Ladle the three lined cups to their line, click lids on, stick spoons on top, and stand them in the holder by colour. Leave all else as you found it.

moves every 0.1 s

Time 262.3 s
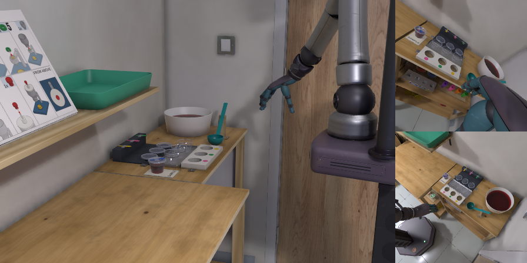C515 R577607729500600500411500546096t515488623i521606624m504606625r487607622l472604602e618496657

hold
R500498499
R500493499e500493500
R500485499e500485500
R501476500e500477500
R501469500e500472498
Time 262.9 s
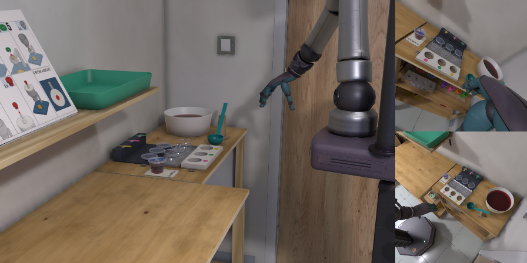C515 R577604729500600500411500546096t515488623i521606624m504606625r487607622l472604602e618492657

R501466500e500470497
R500466499e500470497
R500468499e500471498
R500470499e500471499
R501471500e500471500
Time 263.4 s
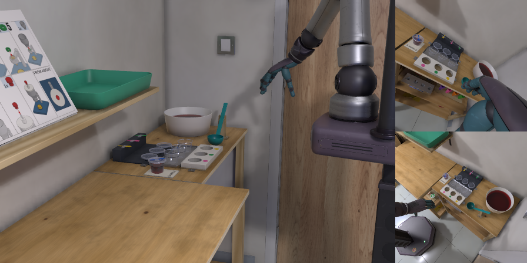C515 R577591729500600500411500546096t515488623i521606624m504606625r487607622l472604602e618480656

R501472500e500471501
R501471500e500471501
R501472499e500471501
R501470499e500471500
R501471499e500471500
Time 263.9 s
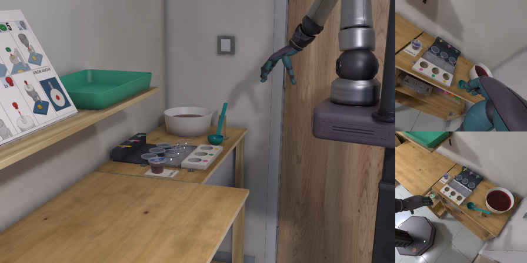C515 R577579729500600500411500546096t515488623i521606624m504606625r487607622l472604602e618469656

R500473499e500472502
R500480500e500475505
hold
hold
hold
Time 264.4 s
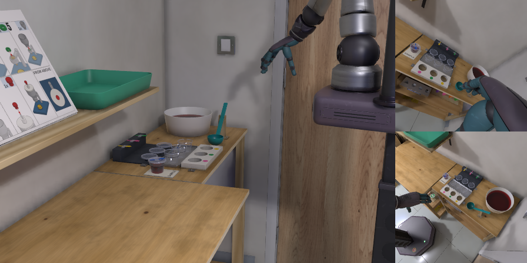C515 R577572729500600500411500546096t515488623i521606624m504606625r487607622l472604602e618460658

hold
R501498499 B500499500
B503494502
B507483504
B513470507
B518458510
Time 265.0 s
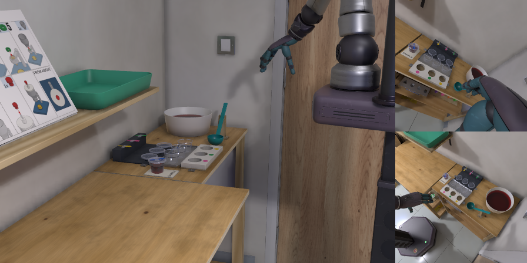C515 R576572734500600500411500545096t515488623i521606624m504606625r487607622l472604602e618460664

B522449512
B525443514
B526440514
B526440515
B524444514
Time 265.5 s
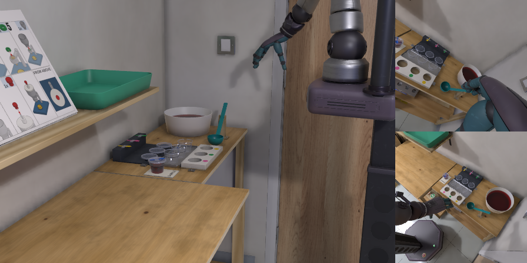C515 R573572761500600500409500541096t515488623i521606624m504606625r487607622l472604602e618460695

B522450512
B519458510
B514467508
B508479505
B504491502
